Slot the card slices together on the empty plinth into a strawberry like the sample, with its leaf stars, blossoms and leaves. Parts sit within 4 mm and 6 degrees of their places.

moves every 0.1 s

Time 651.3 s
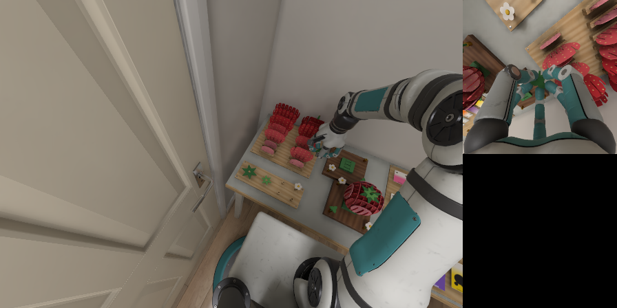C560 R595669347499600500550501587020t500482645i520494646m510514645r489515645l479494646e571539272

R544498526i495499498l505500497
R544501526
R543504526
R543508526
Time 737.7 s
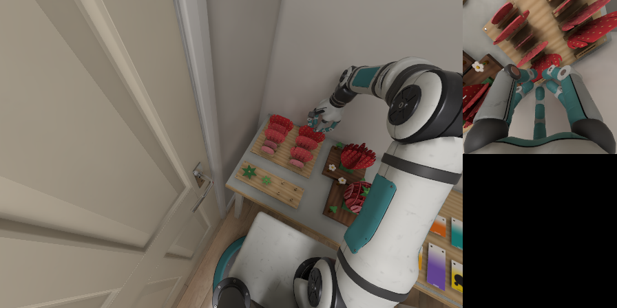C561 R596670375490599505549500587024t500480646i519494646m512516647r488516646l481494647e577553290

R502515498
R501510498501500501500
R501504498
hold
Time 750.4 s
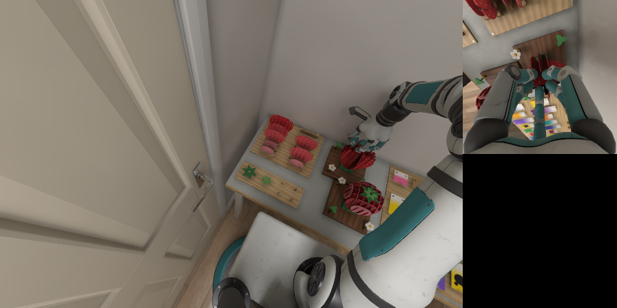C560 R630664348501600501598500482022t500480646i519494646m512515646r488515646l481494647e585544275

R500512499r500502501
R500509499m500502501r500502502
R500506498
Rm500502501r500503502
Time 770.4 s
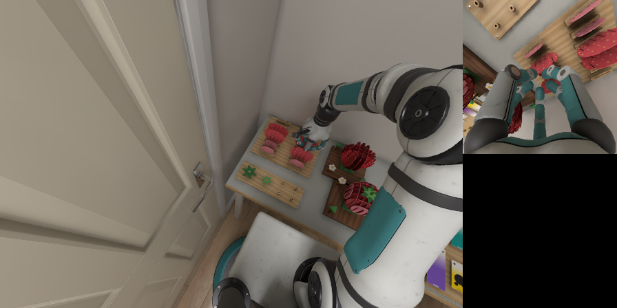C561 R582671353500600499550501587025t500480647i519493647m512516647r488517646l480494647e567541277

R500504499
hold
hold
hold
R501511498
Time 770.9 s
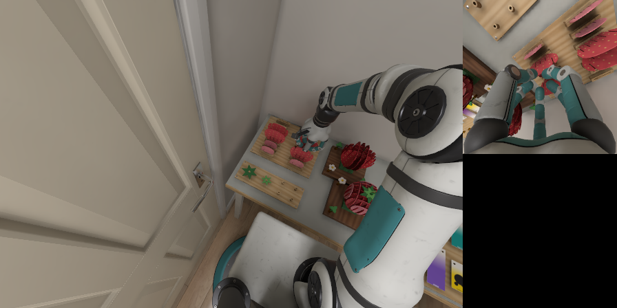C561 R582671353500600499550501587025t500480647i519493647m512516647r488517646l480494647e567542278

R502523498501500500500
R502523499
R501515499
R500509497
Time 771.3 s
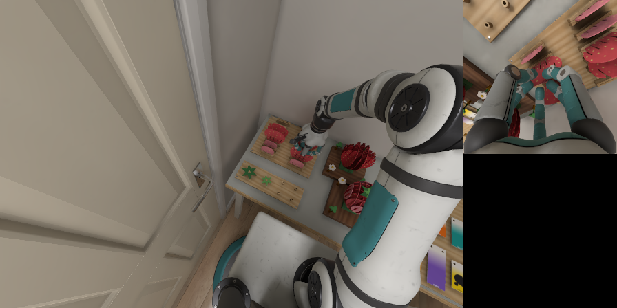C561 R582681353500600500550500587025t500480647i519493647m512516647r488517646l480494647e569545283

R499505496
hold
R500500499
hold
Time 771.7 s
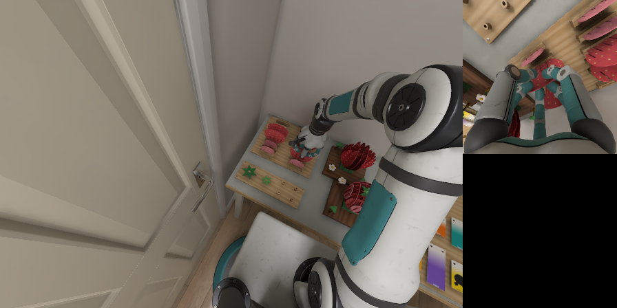C561 R582682353500600500550500587025t500480647i519493647m512516647r488517646l480494647e569546283

hold
Rt500502500i498501500m498498500r501499500l502501500
Rt500505500i495502500m497496500r503496500l505502500
Rt500505500m497496500
Rt500505500i494502500m496495500r503496500l506502500
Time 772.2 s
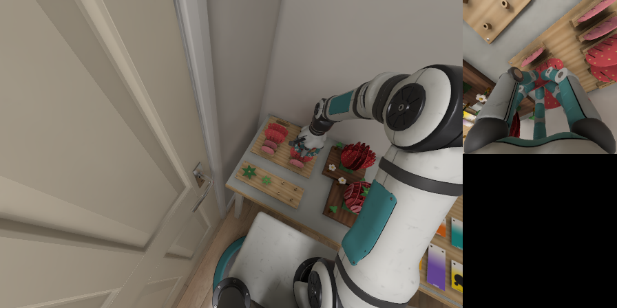C561 R582682353500600500550500587018t500483647i516495647m510514647r490514647l483495647e569546283

Rt500505500i494502500m496495500r503496500l506501500
Rt500505500i494502500m496495500r503496500l506501500
Rt500505500i494502499m500499499r503496500l506502499
Rt500506500i492503501r501499500l507503499
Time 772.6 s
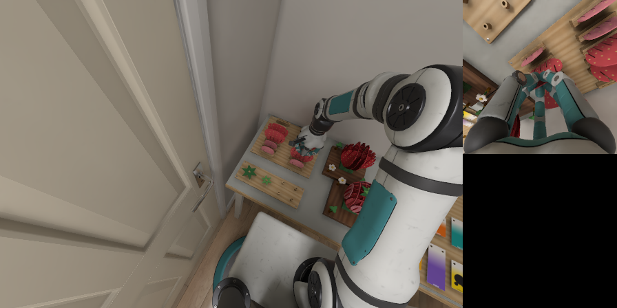C561 R582682353500600500550500587010t500488648i511496648m507511648r492511648l488496648e569545283

Rt500506499i491503500r500499499l508503501
Rt500507499i492503500l508503501
R500497499t500505497i491503493m496493497r504493497l507502495
R500487499t500505496r504492497l507502493
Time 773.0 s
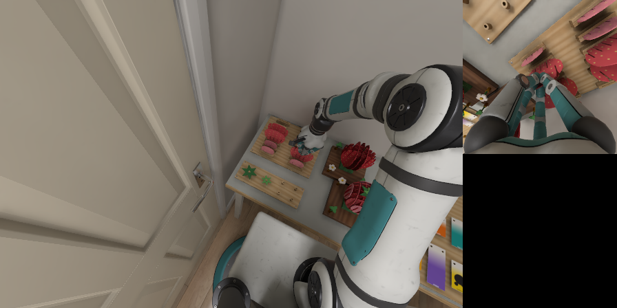C561 R582681352500600500549500587009t500490649i509498651m508512647r493512648l491498651e569545283

R501476499500501500500
R504473498500507500500
R507476498500514500500
R510479499500518500500i493503495r503494496
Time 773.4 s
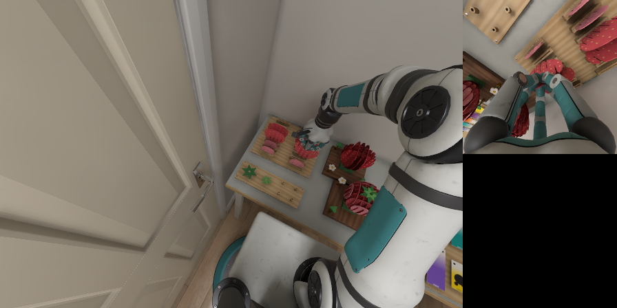C560 R584671353500600500562500579008t500490647i509497648m507511647r493511648l490497648e568541278

R513480499500518500500l506503496
R515481498500518500500t500504497
R516482498500518500500l505503496
R517483498500518500500
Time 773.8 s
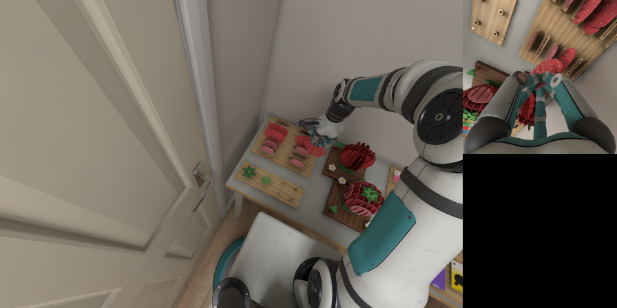C560 R590663352500600500581500559008t500490647i509497648m507511647r493511647l490497647e569539274

R517484498500518500500i494504496m497494497
R517484498500518500500
R518484498500518500500t500503498l505503497
R518485498500518500500
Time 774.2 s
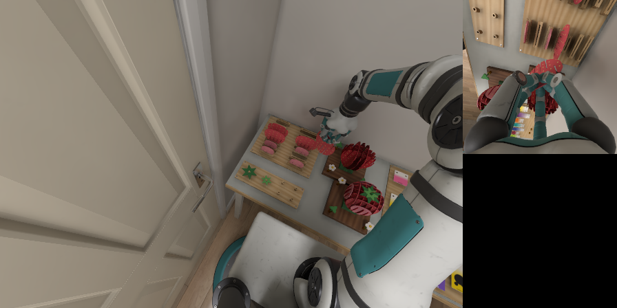C560 R598656352500600500594500534008t500490646i509497648m507511647r493511647l490497647e571538271

R518485498500518500500
R518485498500518500500l504503497
R519485498500518499500
R519486497500518499500i495504497l504504497
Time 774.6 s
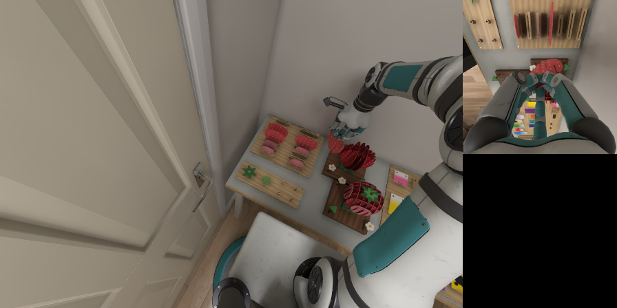C560 R605651352500600500600500510008t500489646i509497648m507511647r493511647l490497647e573537269

R520486498500518500500
R520487498500518500500t500503498i495505497
R520488498500518500500
R519488498500517500500
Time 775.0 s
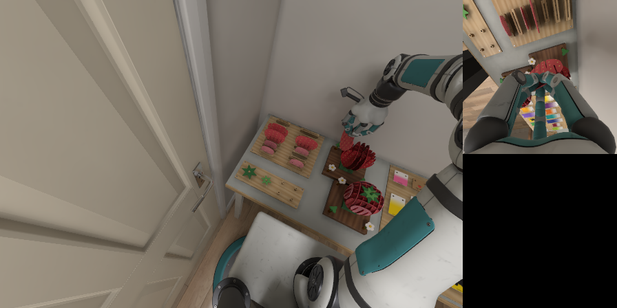C560 R614645351500600500598500482008t500489646i509497648m507511647r493511647l490497647e575537268

R520488498500518500500
R521488497500518500500
R521489498500517500500t500503498
R521493498500512500500i496505496
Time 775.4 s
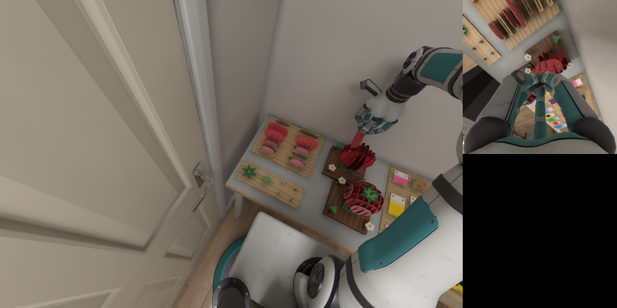C560 R624640351500600500589500454008t500489646i509497648m507511647r493511647l490497647e578538268

R521498498500507499500
R513504498
R504507498l503504497
R500505498
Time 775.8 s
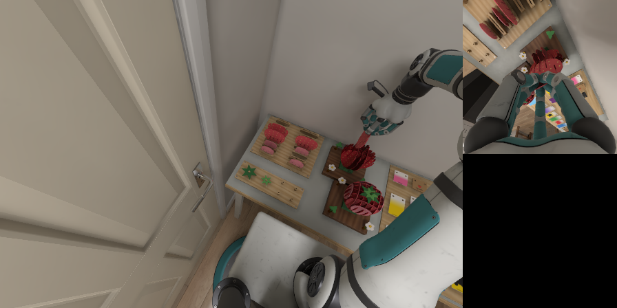C561 R628642351500600500587500450008t500489646i509497647m507511647r493511647l490497647e581540269

Rt500502499
hold
R501499499
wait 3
Ri496506498
hold
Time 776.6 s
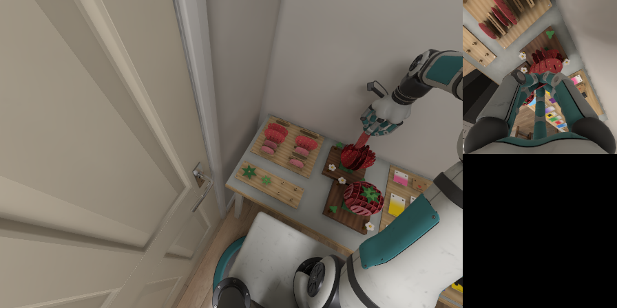C560 R629642351500600500587499450008t500489646i509497647m507511647r493511647l490497647e581540270

Rt500502498
R499501496502500499500i497506497
R496506492505500497500
R495509491505500496500
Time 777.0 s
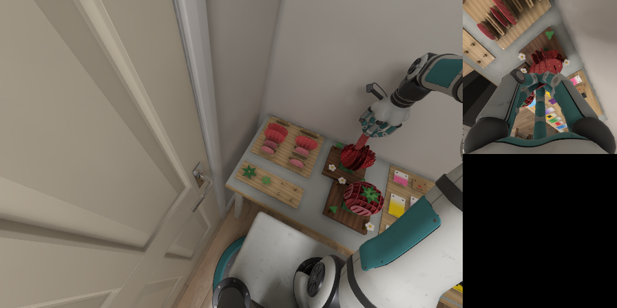C561 R628643350502600502587499450009t500489645i509498648m507511647r493511647l490497647e579538267

R498509494503500497500l503505498
R500508498
R500508500
R500509500
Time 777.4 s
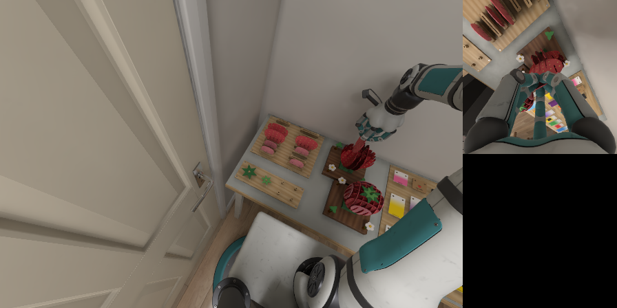C560 R627647349505600505587498450009t500489645i509498647m507511647r493511647l490497647e579538267

R499511500
R499513500
R501514500
R502512499
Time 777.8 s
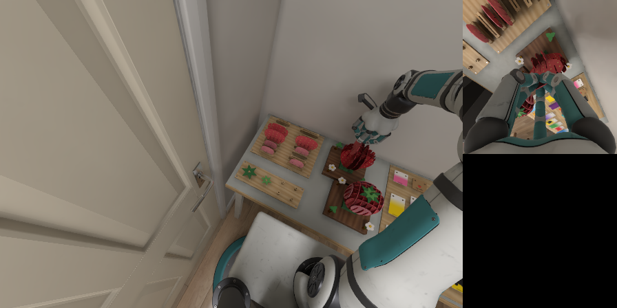C560 R627653349505600505587498450009t500489645i509498647m507511647r493511647l490497647e580539269

R501509498
R501505498
R501502499
hold
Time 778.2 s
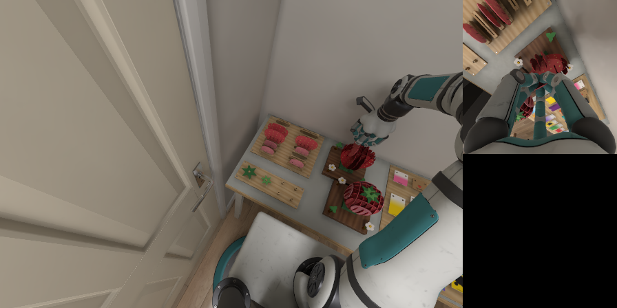C560 R627656349505600505587498450009t500489645i509498647m507511647r493511647l490497647e581540270

hold
hold
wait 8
R499504498501500499500
R499508498
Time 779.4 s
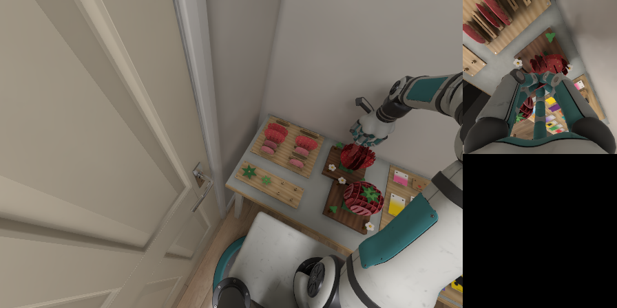C560 R627657349506600506587498450009t500489645i509498647m507511647r493511647l490497647e581540270

R500508500499500500500
R502508503497500501500
R503509504496500503500
R504512503495500504500
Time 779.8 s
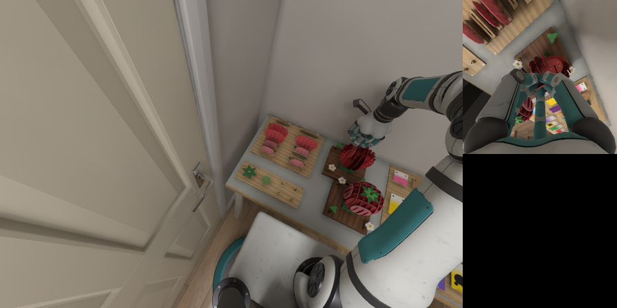C560 R628661351503600501587498451009t500489645i509498647m507511647r493511647l490497647e583543274

R504513501
R502512499500500501500
R501507498
hold
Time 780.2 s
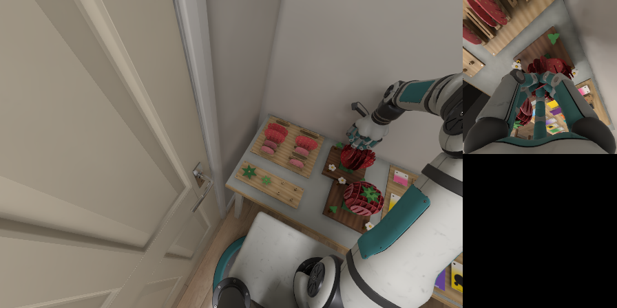C560 R629665351502600500587499451009t500489645i509498647m507511647r493511647l490497647e585546277

hold
hold
R500500498
hold
hold
hold
Rt500502499
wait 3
Rt500499499i500505498m499496497r502496497l499504498
R500499499t500493501i508502500m502501499r498501499l493501500
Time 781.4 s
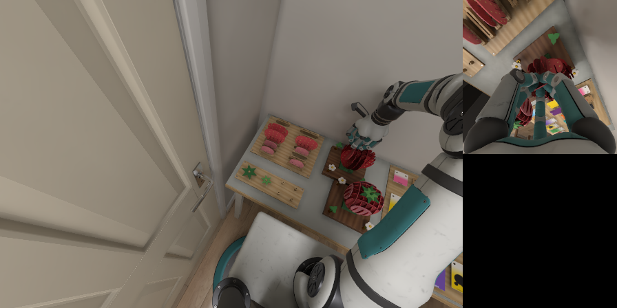C561 R628666351502600500587499451010t500488645i510497647m507511647r493511647l490497646e585546277

Rt500489500i513500500m504504499r496504499l488500500
Rt500490501i514500501m504504500r495504500l488499501
Ri511498500m504504500r495504500l491498501
R500498499t500499501i505497500m503502500
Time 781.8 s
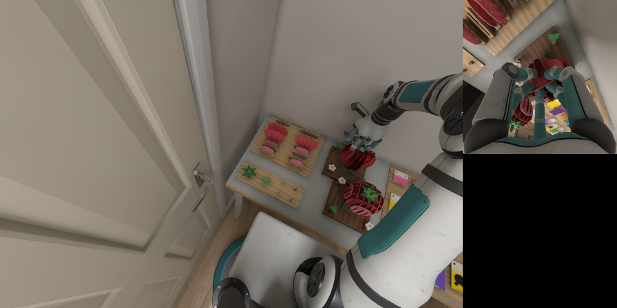C561 R628665351502600500587499451025t500478646i523497647m511516647r489516646l478496647e585546277

R500492499i500498500m501501500r499501500l500499500
R500485499500499500500i498499500l502499500
R498485499500495500500t500501500i497500500r501499500
R496490499500489501500t500501500m500499500l502500500
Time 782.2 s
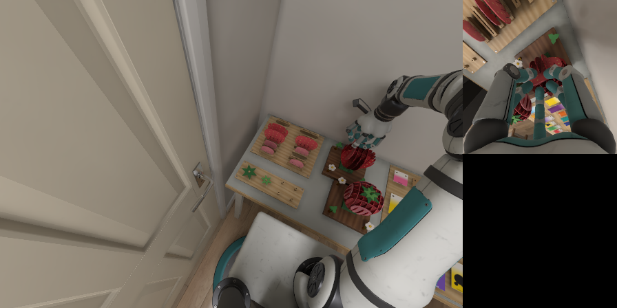C560 R628660351502600500590499456025t500479646i521495647m512516647r488516646l479495647e584544276

R496496498500486501500t500501500i498500500
R496498498501486501500l501500500
R496500498501486501500t500501500i499499500
R496501499500486501500l501499500
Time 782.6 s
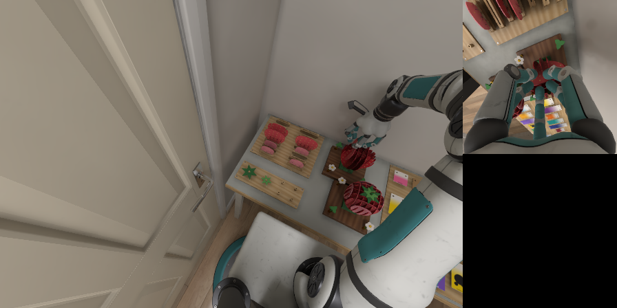C560 R626660351500600501597500476023t500480646i520495647m512516647r489516646l480495647e583543275

R497506499500490501500i499499499
R500511498
R501514498
R502515498m499501500
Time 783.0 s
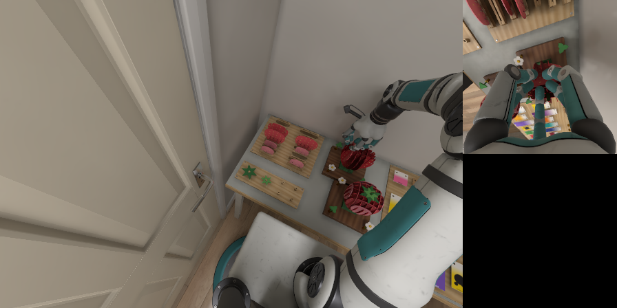C560 R625665351499600501598501482022t500480646i519494646m512514646r489515646l481494647e584545277

R501512498r500501501
R501507498m499502501
R501503498m499503501r500502501
R501501498
hold
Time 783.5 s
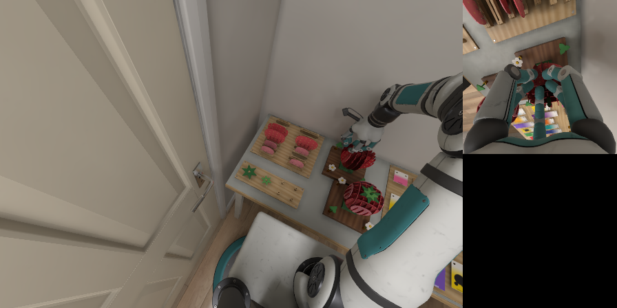C560 R626668351499600501598501482022t500480646i519494646m512514646r489515646l481494647e585546278

Rr500503501
Rm499502501r500502501l502500500
R500499498t500501499i498500499m498499499r502498499l503501498
R500496498500500500500t500505498i493502497m495494497r505493496l509503496
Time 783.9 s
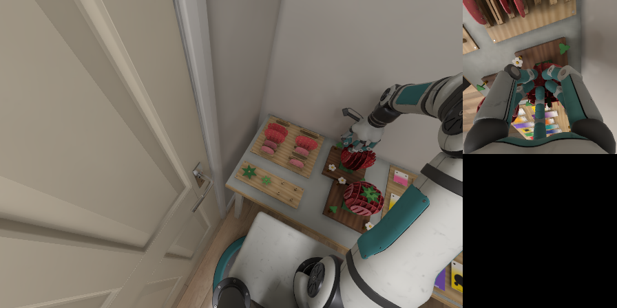C561 R626668350499600501598501482022t500480646i519494646m511514646r489516647l482494647e585546278

R498487500500496500500t500507497i490503495m493492495r507490494l511504494
R493477503500492500500t500507497i490503495m494492495r506491494l510503495
R482475508500487500500t500505498i492503496m495494496r505493496l507502496
R472480514500483500500t500496503i506498504m504506504r496506504l492498504
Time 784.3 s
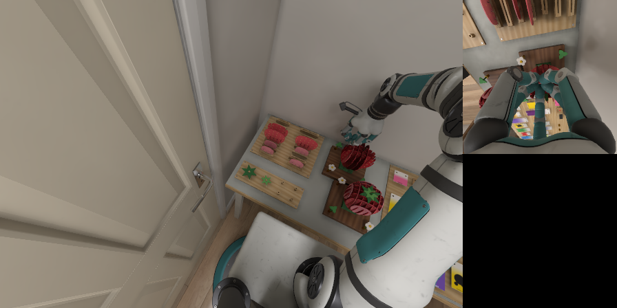C560 R620659353500600500600500498007t500487643i510496642m506508643r494509643l491496642e582543276

R467486517500482500500t500495503
R465491518500482500500
R464495519500481500500
R464497519501481500500
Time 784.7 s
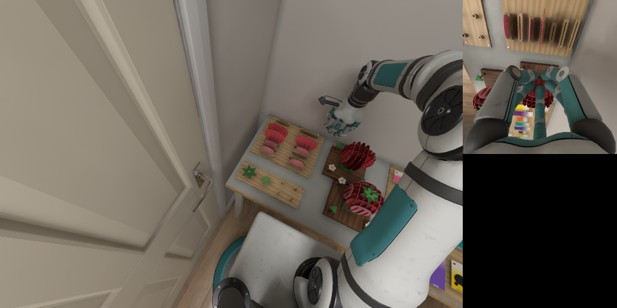C561 R604656362500600500596500526020t500482646i517494646m510514647r490515647l483494646e576543278

R464498518501482500500
R464498518500482501500
R464499518500482501500
R464499518500482500500
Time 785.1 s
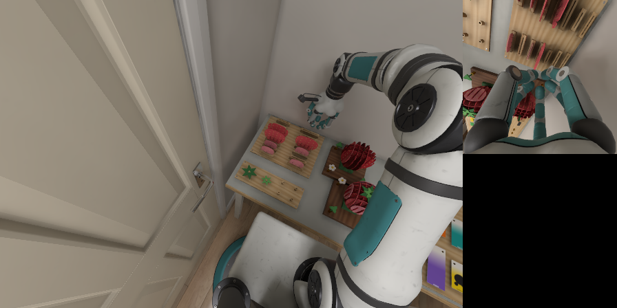C561 R590655370500600500587500549020t500482646i517494646m510514647r490515647l483494646e570545282

R464500518500481500500
R464500518501481500500
R464502518501482501500
R465505518500482501500
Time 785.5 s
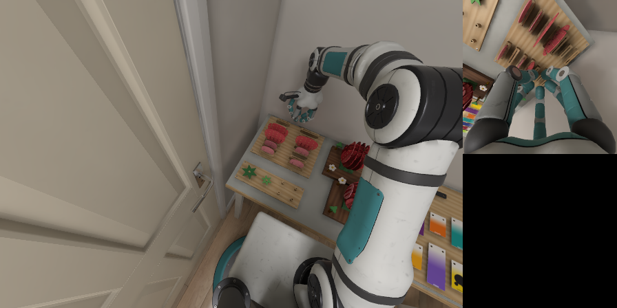C561 R572657380500600500567500574020t500482646i517494646m510514647r490515647l482494646e564548287

R467512517500482500500
R469517515501482500500
R478522510501488500500
R488525506
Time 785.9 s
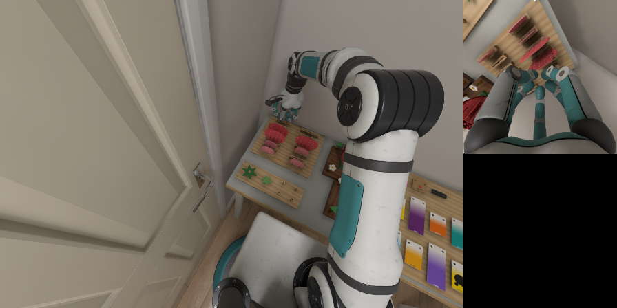C561 R561664386500600500550499587020t500482646i517494646m510514647r490515647l482494646e560554294

R496521502
R499513500
R500505498
hold
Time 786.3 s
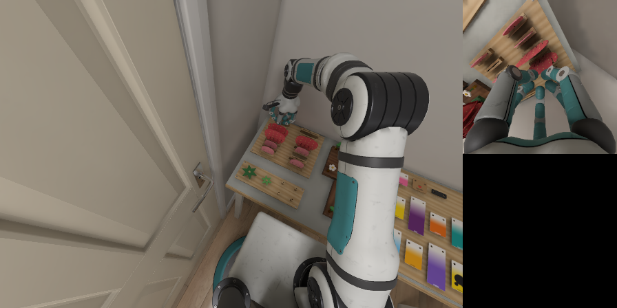C561 R559671386500600501550499587020t500482646i517494646m510514647r490515647l482494646e559557297

hold
hold
R501508498500499501500
R501517497
R500521497
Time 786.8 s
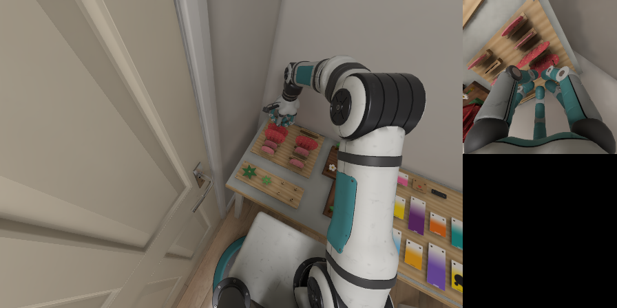C561 R560675386499600500549500587020t500482646i517494646m510514647r490515647l482494646e559559298

R500519498500500500500
R500515498
R500509498
hold
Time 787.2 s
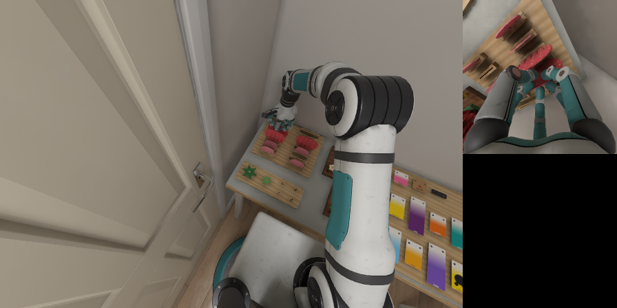C561 R559682386499600500549500587020t500482646i517494646m510514647r490515647l482494646e559562301

hold
R501499499
hold
Rt500501500i499501500m499498500r501498500l501500500
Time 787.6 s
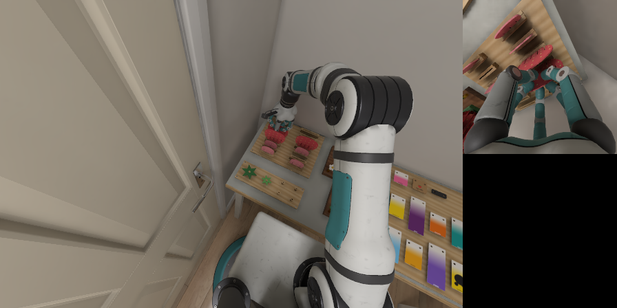C561 R559682386499600500549500587020t500482646i517494646m510514647r490515647l482494646e559562301

Rt500505500i496502500m497496500r503496500l504501500
Rm497495500
Rt500505500i495502500m496495500r503495500l505502500
Rt500505500i495502500m498497499r503495500l505502500
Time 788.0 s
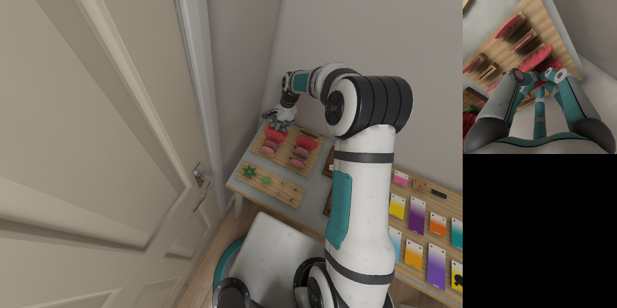C561 R559682386499600500549500587012t500486646i514495647m508511648r492512647l486495647e559562301

Rt500505500i495502500m500499499r503495500l505502500
Rt500505500i494503499m500500499r500499499l506502499
Rt500505500i493503500l507503499
Rt500506499i491503501l508503500
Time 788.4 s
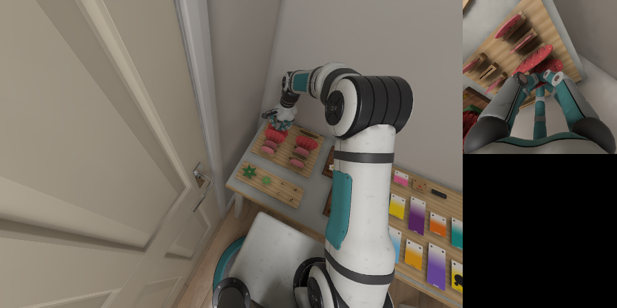C561 R559682386499600500549500587009t500490647i512496648m508512647r493511648l488496648e559562301

Rt500506499l509503501
R500497499t500505497i492502494m497494497r504493497l507502495
R500486499t500505496i492502492r505492496l507502493
R501474498500498500500
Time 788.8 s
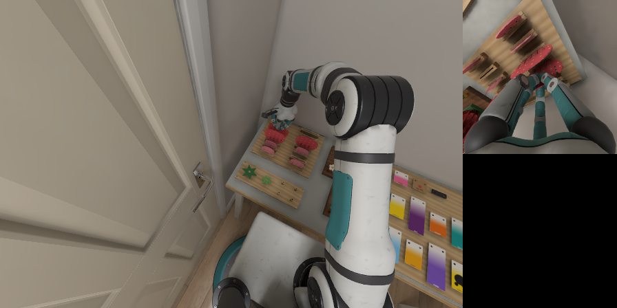C561 R559681386499600500549500587009t500491648i509498651m507512647r493512648l490497650e559561300

R505470496500492500500m497494497
R509472494500485500500i493502495l506502496
R513475493500482500500
R517478491500481500500i493503496
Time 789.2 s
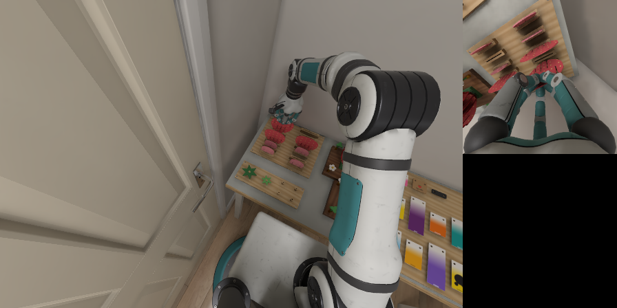C561 R562669384499600500534500594007t500491647i510497648m507511647r493511647l490497648e561555295

R519480489500481500500t500504498
R519481488500482500500i494503496
R521482488500482500500l505503497
R521483488500481500500
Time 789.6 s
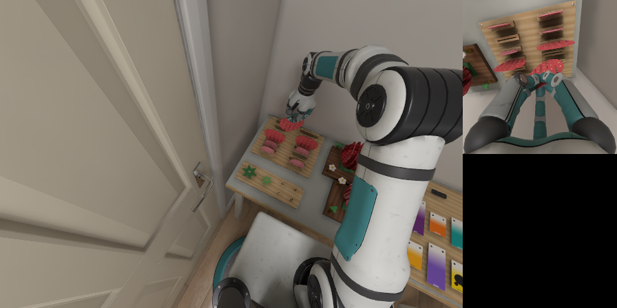C561 R571660379499600500503500600007t500491647i510497648m507511647r493511647l490497648e564550289

R522483488500481499500t500503498
R522485487500481499500
R522485487500482500500
R522485487499482500500t500503498l504503497
